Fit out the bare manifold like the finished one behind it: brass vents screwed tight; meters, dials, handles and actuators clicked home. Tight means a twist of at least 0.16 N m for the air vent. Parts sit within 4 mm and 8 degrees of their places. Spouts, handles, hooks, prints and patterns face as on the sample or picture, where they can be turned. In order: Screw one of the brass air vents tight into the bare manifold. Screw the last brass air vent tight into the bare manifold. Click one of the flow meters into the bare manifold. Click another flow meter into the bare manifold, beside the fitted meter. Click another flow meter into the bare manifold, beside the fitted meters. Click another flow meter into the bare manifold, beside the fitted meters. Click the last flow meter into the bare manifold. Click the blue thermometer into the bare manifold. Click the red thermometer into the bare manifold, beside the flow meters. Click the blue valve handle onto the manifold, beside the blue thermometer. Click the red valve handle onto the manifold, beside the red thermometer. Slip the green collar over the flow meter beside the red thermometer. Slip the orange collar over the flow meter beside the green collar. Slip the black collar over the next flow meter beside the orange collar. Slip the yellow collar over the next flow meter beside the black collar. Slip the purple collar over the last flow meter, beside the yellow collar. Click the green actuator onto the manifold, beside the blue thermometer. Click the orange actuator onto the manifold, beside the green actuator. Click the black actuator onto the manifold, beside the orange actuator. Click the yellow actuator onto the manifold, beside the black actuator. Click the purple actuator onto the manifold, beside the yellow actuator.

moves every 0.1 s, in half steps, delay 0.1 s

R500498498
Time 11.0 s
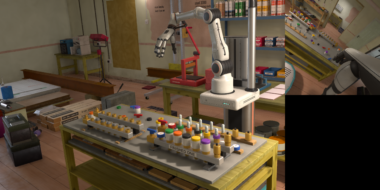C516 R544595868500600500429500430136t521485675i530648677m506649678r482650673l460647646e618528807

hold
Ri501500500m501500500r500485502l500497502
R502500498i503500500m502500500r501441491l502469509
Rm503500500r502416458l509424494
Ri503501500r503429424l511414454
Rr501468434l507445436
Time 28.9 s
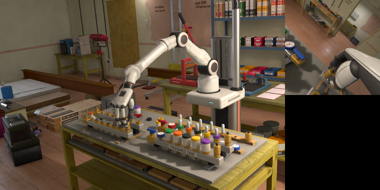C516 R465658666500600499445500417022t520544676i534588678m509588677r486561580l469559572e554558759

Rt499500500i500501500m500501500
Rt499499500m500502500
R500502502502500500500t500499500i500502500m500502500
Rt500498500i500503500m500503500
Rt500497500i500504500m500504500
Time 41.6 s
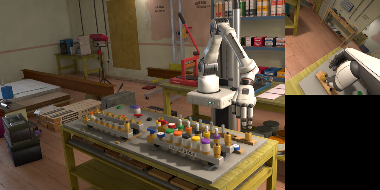C516 R624659631500600501456500410036t521538677i534595678m509595678r486557594l470555584e617543750

hold
R498498502
R500498502
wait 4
R496498503
hold
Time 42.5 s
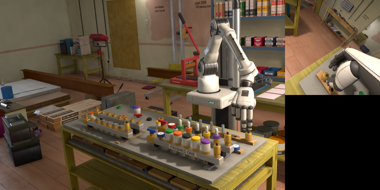C516 R624660631500600500457500410036t521538677i534595678m509595678r486557594l470555584e617543750

hold
hold
R501508506
R503520508
R503536506500498500500
R501546504
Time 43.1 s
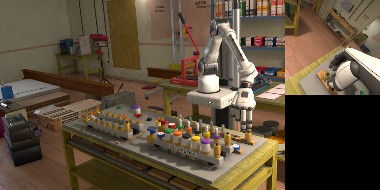C516 R624663631500600500457500410036t521538677i534595678m509595678r486557594l470555584e617544749

R499542504
R498528502
R498514502
R498506502t500503500i500496500m500497500
R500500502t500505500i500494500m500494500
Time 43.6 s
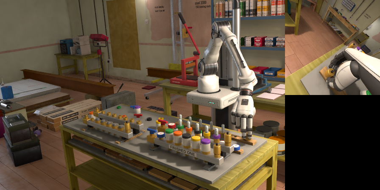C516 R624672631500600500458500409036t521538677i534595678m509595678r486557594l470555584e618547745

Ri500494500
R500500502t500504500i500494500m500494500
Rt500499500i500499500m500494500
Rm500494500
Rm500498500
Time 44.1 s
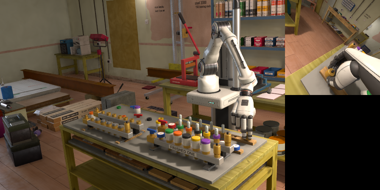C516 R624673631500600500457500409025t521541677i534590679m509587678r486557594l470555584e618547745

Rt501509498i499493498m499497498r500500498l500500499
Rt501515497i499490498m499494497r500500496l501501497
Rt502519495i498489497m499492496r500500496l501501496
Rt501514497i498491498m500494498r500500496l501501496
Rt502514496i498491497m500494497r500500496l501501496
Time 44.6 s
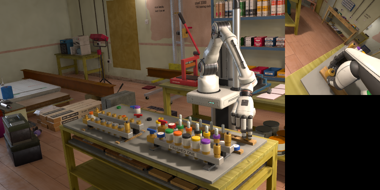C516 R624673631500600500457500410022t521543676i534588679m509585678r486557591l470556581e618547745

R498486502t502515496r500500496
R496472503500498500500r500501496l500501497
R487448508500496500500t502516496i498490497r500501496l500501497
R470432515500494500500r500501496l500501497
R445432521500492498500t502517495i498489497m500493497r499501496l500501497
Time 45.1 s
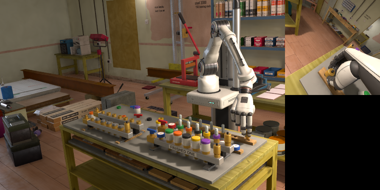C516 R623667632500600500459500409022t521543676i534588678m509585677r486558585l470558576e617544748

R420446529500494498500t502519495i498488497l500501497
R408458535500496500500t502520494m500492497r499502498
R405466537502496500500i498488496r500502498l500501499
R403472538502496500500
R404474535
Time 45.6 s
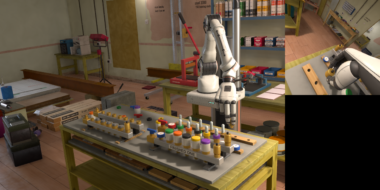C516 R602654639500600500464500407022t521543676i534588679m509585678r486560580l469559572e608536761

R405478537500498500500
R403480538
R403482538500498502500
R404482535
R408484535500498500500
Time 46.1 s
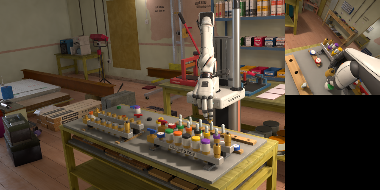C516 R575648649500600500466500406022t521543676i534588678m509585678r486560580l469560572e600532769

R410486535
R409484537
R405482537
R405484537500498502500
R401484538
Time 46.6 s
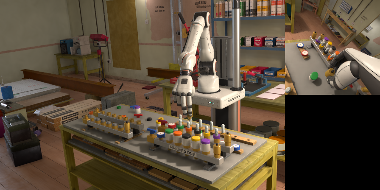C516 R549644658501600499467500406022t521543676i534588678m509585678r486560580l469560572e594531773

R401484538
R403486540500498500500
R403486538
R403486538500498502500
R403488538
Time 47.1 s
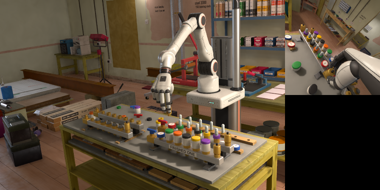C516 R521641668501600499469500405022t521543676i534588678m509585678r486560580l469560572e585533774

R401490538500498502500
R403494538500496500500
R403498540500496502500
R409506537500496502500i498487496m499493497r499501499
R420512531
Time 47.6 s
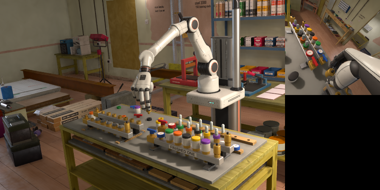C516 R494639678500600500472500404022t521543676i534588678m509585678r486560580l469560572e572538773

R445520521500498500500
R474524512
R493518505
R500506502
hold
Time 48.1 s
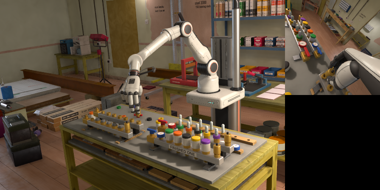C516 R481645683501600500474500403021t520543676i534588678m509585678r485561579l469560572e563544771

hold
hold
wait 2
R504498501
hold
hold
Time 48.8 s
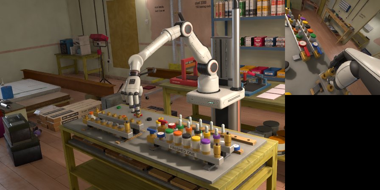C516 R481645683500600500474500404021t520543676i534588678m509585678r485561579l469560572e563544771

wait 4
R500504498
R497514496
R498520498t504520495m500494498
R500522500
R500520502
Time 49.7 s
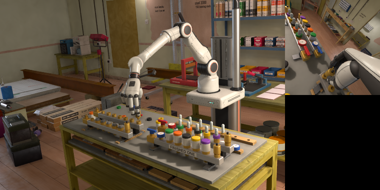C516 R481649682501600500474500404021t521543676i534588678m509585678r485561579l469560572e562545770

R502520502
R502512502
R502506502
hold
hold
R500502502498512500500
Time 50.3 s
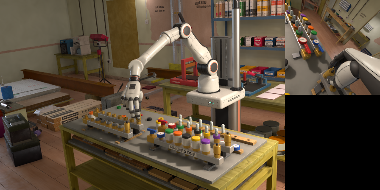C516 R481652682500600500474500404021t521543677i534588678m509584678r485561579l469560572e561546769

R500502502498526500500
R502502502500536500500
R502502502502542500500
R502502502502540502500
R502502502500534502500
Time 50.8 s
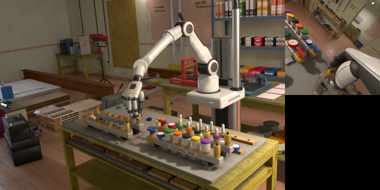C516 R481652682501600499450500413021t521543677i534588678m509584678r485561579l469560572e565543770

R502502502500532502500
R500502502502530502500
R500502502502528502500
R500502502500526502500
R500502502500526502500
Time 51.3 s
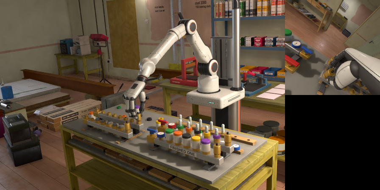C516 R481652682501600500427500432021t521543677i534588678m509584678r485561579l469560572e570541769

R500502502502528500500
R500502502502530500500
R500502502500532502500
R500502502500538502500
R500502502502544502500
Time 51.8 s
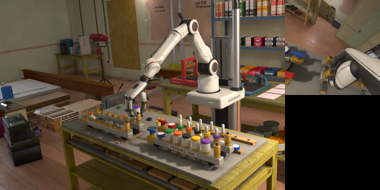C516 R481652682501600499411500454021t521543677i534588678m509584678r485561579l469560572e572541767

R500502502502542502500t503521494i497487496m500495499
R498502502502534502500t502516496i498490497m500497499
R498502502502518502500t501505499i499497499m500499500
Rt501500500i500501500m500501500
R498502502500502500500t501499500i500502500m500501500
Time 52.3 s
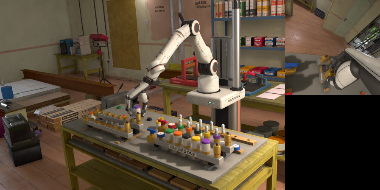C516 R481652682500600499401500484022t520542677i534588678m509584678r485561579l469560572e573542763

Rt501499500i500502500m500502500
Rt501499500i500503500m500503500
Rt501496500i500506500m500508500r500499502l500499502
Rt501496500i500505500m500508500r501496504
Rr500497509l500498506
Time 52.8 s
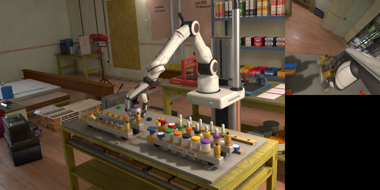C516 R481653682500600499401500485030t521539677i534592678m509589678r485560580l469560572e573543763

Rt500501500r500499506l501497508
R501498504r500500504l501498505
Rr500500503l501500502
Ri500499500r500500503l501500502
Rr500500503
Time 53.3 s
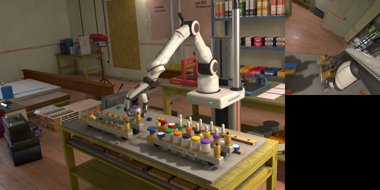C516 R481653682500600499401500485036t521538677i534595678m509594678r486557588l469556580e573542763

Rr500500503l500500502
R494494499r500500503l500500502
R483488497
R481488493
R488488486t501505499l501499501
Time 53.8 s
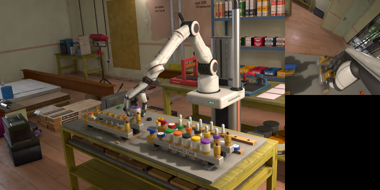C516 R479652682500600500401500485039t521534678i534594678m509594678r486557593l469556583e573543762

R489488482t502509498
R485488480t503513498
R477488483t503516497
R470488491t501519497
R466490503t498521496
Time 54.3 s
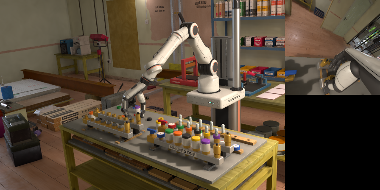C516 R476651677500600500401500485046t524527678i534594678m509594678r486557593l470555584e570546759

R466492518t494518496
R476494530t491510497
R491500534t493502499
R503500530t497496501
R514498524t500490503
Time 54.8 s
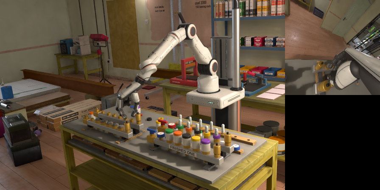C516 R470651681500600500401500485023t521550674i534594678m509594678r486557593l470555584e567547760

R523498519t501490503
R528500510t502488503
R530502497t503488503
R528500487t505488502
R525500478t507491502
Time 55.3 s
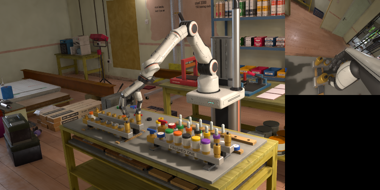C516 R474650685500600499401500485031t516541676i534594678m509594678r486557593l470555584e571543764

R514502471t510496501
R502502471t509502500
R492502475t508507499
R483502480t505510499
R474500488t501512498
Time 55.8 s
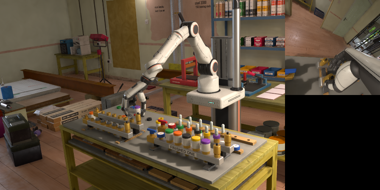C516 R477651679500600500401500485045t525527678i534594678m509594678r486557593l470555584e571545760

R470500501t498513498
R470500513t495512498
R475498522t492509499
R485500533t490504499
R497500535t489499500
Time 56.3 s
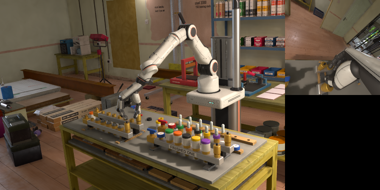C516 R470651678500600499401500485028t529544676i534594678m509594678r486557593l470555584e567548759

R511502533t491495501
R522500523t494492502
R528500512t497490502
R528500510t500490502
R525500514t502490502
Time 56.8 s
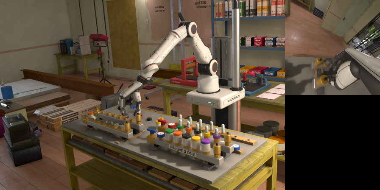C516 R473651685500600499401500485028t516544675i534594678m509594678r486557593l470555584e570544763

R524500510t504493501
R526502500t504499500
R524504486t503502500
R521506476t502503500
R513504478
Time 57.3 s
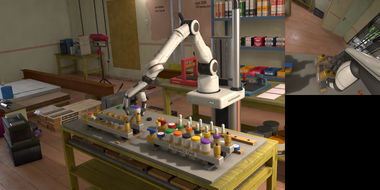C516 R480652685500600499401500485037t520536677i534594678m509594678r486557593l470555584e573542764

R506502489
hold
R500498502500500500500
hold
hold
R488496502
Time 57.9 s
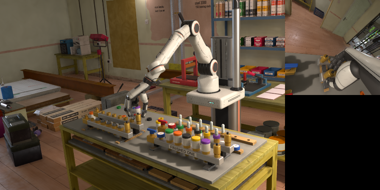C516 R481653682500600500401500485035t521538677i534594678m509594678r486557593l470555584e573543762

R477494498
R481494493
R488492486t501506499
R489492483t502511498
R483492482t502514498
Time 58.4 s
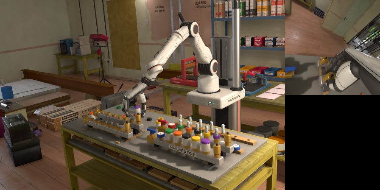C516 R478652680501600500401501485044t520528678i534594678m509594678r486557593l470555584e571545761

R478492489t501517497
R473494496t499519496
R470494505t496519496
R470492515t493515496
R477494524t491507498
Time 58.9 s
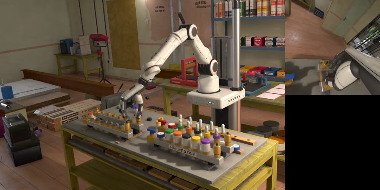C516 R473652676500600500401500485030t529542676i534594678m509594678r486557593l470555584e568548758

R486500527t493500500
R483500519t496497501
R480498515t500492503
R494498527t502491503
R513498541t503492502
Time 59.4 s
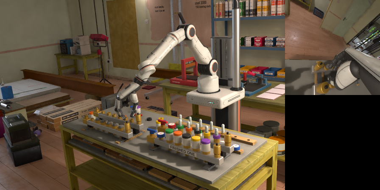C516 R467652681500600500401500485027t519546675i534594678m509594678r486557593l470555584e566548760

R530496536
R542496522
R547502503
R545504489t500505500i500496500m500497500
R537506476t500507500i500494500m500495500
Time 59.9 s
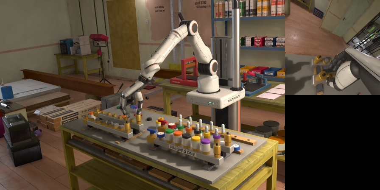C516 R475652688499600499401499485035t521538677i534594678m509594678r486557593l470555584e572542765

R527504467i500494500m500495500
R514502475t501500500i500494500m500495500
R505500491i500498500m500495500
Rm500495500
Rm500494500
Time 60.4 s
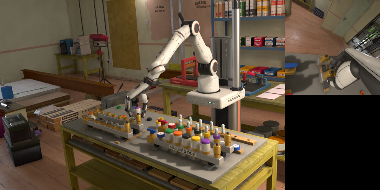C516 R481653682500600500401500485026t519540677i534588679m509587678r486557593l470555584e573543762

R500498502500502500500t502504499i499497499m500499499
Rt502515496i499492497m500495497r500500498l500500498
Rt503525493i498487496m499491495r500500496l501500496
Rt504529491i498485495m499488494r500500496l501501496
R500496500500510500500r500500496l501501496
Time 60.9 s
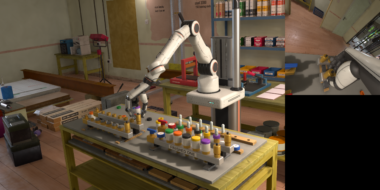C516 R481653682500600500401500486022t520542677i534587678m509584677r486557592l470555583e573543762

R500496500500522500500t504528491i497485495m500489495r500500496l501501496
R502496500500530500500t505530490i497484495m500489495r500501496
R502496500500534500500t506531490m500488495r500501496l500501497
R502496500500536500500r500501496l500501497
R502496498500538500500r500501496l500501497
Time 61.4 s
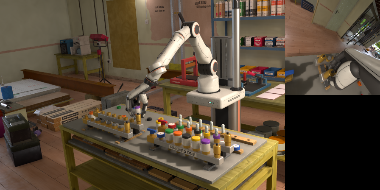C516 R481653682500600500400500507020t518543676i535586678m509584677r486558585l470557577e573545758

R502496498500538500500
R502496500500536500500t509531490i496485495r499501497l500501498
R500496500502536500500
R500498500502536500500
R500496500500536500500t510531490m499487494r500502499l500501499
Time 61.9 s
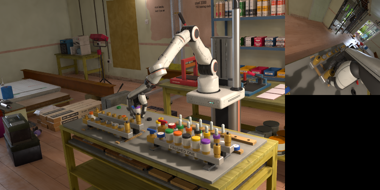C516 R481653682500600500408500540020t516543676i535586678m509584677r486559580l469559573e571551751

R500496500500538500500
R500496500500538500500t513531490m499486494r500502499
R501498504500488500500
Rt518531490m499484493
hold
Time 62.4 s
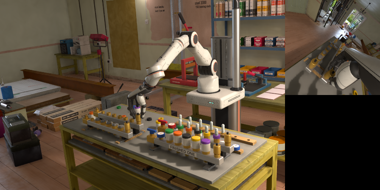C516 R481653682499600500417499556020t513543676i534584678m509585678r486561579l469560572e569556747

R500498502
hold
Rt516535488i496483494m498484493
R500498502500506500500t517536487i496482493
hold
Rt518536487
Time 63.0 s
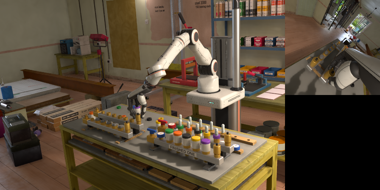C516 R481653682499600500415499553020t515543676i535585678m508584677r486561579l469560572e569555748

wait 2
R500496502t511520494i497490496m500492496
Rt501502500i500499500m500499500
Rt500499500i500501500m500501500
Rt500498500i500501500m500501500
Rt501499500i500502500m500502500
Rt501498500i500502500m500502500
Rt503494500i499509500m500509500r500499502l500499502
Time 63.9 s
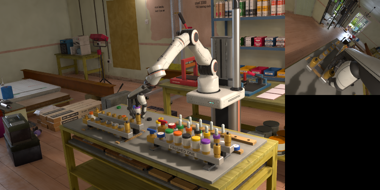C516 R481653682499600500416500555025t514540676i535588678m508586678r486561579l469560572e569555748

Rt505495500i499507500m501509500r500497509l501497507
R500498502t505498500m501506500r500499507l501498505
R500494502t503502500r500499504l501498508
R500484502t502502500i499499499r500500503l501499506
R501468504t501502500
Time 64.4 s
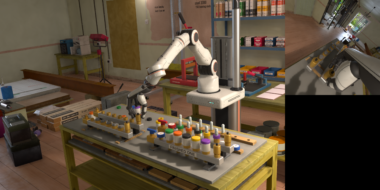C516 R481652682499600500416500555036t520537676i534595678m509595678r486559587l469557580e569555748

R505442505r500500503
R516428510500494500500t501503500i500497500m500497500r500499505l500499502
R548450523500484498500t501504500m500495500
R579480538500476498500t500504500i500497500
R594502544500474500500t500504500i500496500m500495500l501500500
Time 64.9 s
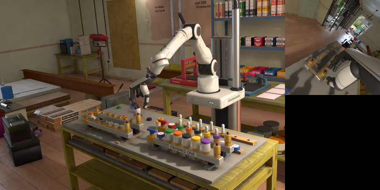C516 R488639685500600499412500548029t521541676i533592678m509591678r486557593l469555585e574547754

R596514545500472500500t500503500
R594522546500472500500t500499500i500500501m501500500
R597524547502472498500t501507498i500497499m500496498r500500499l500500499
R594526546502470498500t500501500i500498500m500499500r499500500l500501500
R592528544502470498500t500506499i500496499m500497499r500500499l500500499
